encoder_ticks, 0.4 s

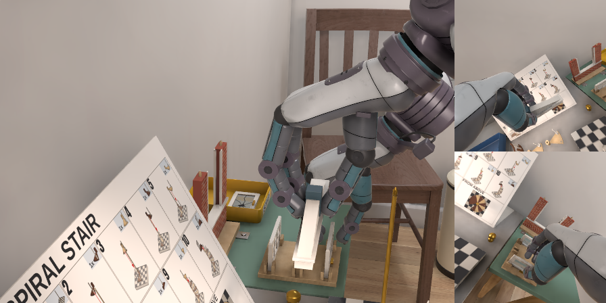R joints 104 42 -75 141 39 -105 88, 568 -53 818, 4 1 -100, 100 -4 4, 17, tips 22 39 153, 34 77 154, 9 76 154. L joints 124 73 -62 139 72 -88 61, 584 256 1018, 7 -1 -100, -100 4 -7, 11, tips 22 -42 153, 34 -73 154, 9 -74 155. Torso joints 276. Camera 555 933 1336, 17 -91 -37, -98 -19 1
3228,2523,1196,3655,2488,857,3053,17,22,39,153,34,77,154,9,76,154,3455,2882,1341,3631,2869,1049,2746,11,22,-42,153,34,-73,154,9,-74,155,276

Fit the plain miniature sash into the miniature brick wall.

3227,2526,1184,3654,2478,866,3057,10,22,45,152,34,74,154,9,73,153,3455,2882,1341,3631,2869,1049,2746,0,24,-57,148,32,-66,152,8,-68,153,276
